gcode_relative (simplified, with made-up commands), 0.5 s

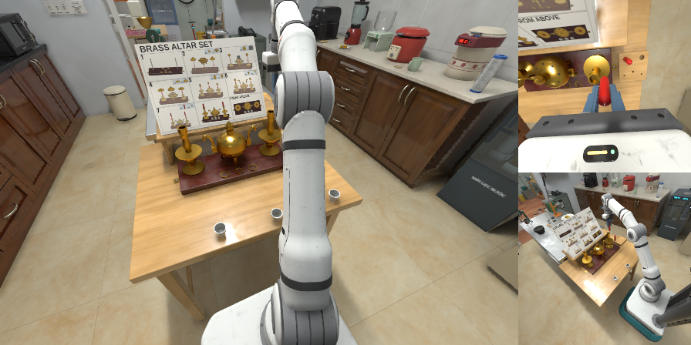R 628 -224 277, 0 0 -100, -4 -100 0, 19. Base. Head -23 43. Camera 0 118 550, 67 -29 -68, -39 -92 0

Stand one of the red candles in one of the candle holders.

G91 G1 X-1.0 Y22.6 Z-8.9 A0.0 B0.0 C0.0 S0.3
